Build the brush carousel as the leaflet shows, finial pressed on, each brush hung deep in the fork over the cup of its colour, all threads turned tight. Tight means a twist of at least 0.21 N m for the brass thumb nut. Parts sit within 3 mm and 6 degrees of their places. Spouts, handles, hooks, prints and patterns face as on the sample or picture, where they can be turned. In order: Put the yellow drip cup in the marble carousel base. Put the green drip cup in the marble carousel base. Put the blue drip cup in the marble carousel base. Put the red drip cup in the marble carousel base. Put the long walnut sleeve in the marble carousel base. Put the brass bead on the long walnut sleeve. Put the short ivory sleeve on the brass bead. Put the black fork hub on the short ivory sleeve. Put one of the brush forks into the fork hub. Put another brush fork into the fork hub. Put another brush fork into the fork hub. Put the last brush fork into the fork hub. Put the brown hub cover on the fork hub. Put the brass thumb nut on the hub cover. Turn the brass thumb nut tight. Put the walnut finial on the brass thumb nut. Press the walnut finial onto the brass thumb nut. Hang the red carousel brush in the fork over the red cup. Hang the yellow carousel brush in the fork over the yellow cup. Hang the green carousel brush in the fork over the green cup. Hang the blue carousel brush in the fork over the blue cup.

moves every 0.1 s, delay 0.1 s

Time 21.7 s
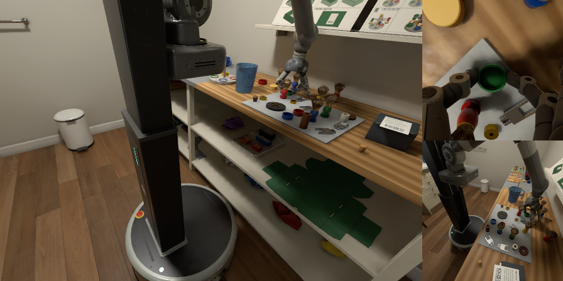C534 R613587514502599514599500485041t500466675i530602673m500530678r470603673e555449464

R500471500i500495503
R500458500i500494503
R497450501500497500500
R493448504499493500500i500498500
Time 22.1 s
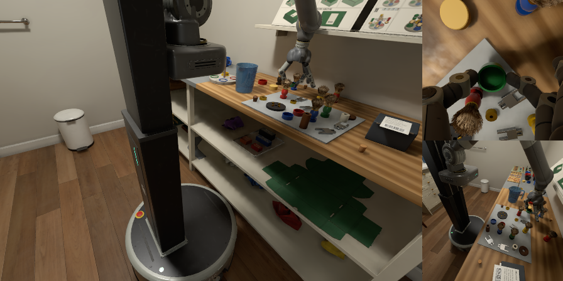C534 R613573514502599514599500485041t500466675i530596676m500530678r470608670e551442462

R486457510498486499500
R477469516497477497500
R467480523496468496500
R460487528496462496500
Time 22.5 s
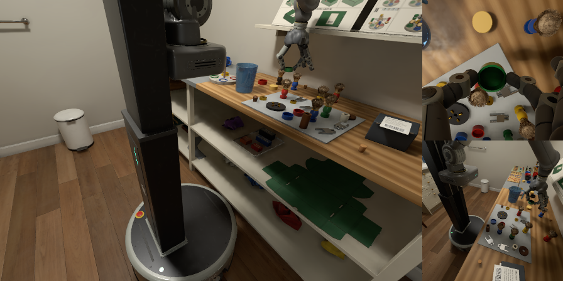C534 R603556520503599511598495520041t500466675i530595676m500530678r470608670e540430460

R457490529495459497500
R456489530495457497500e489494505
R456489530495457498500e490496505
R456489529496458498500
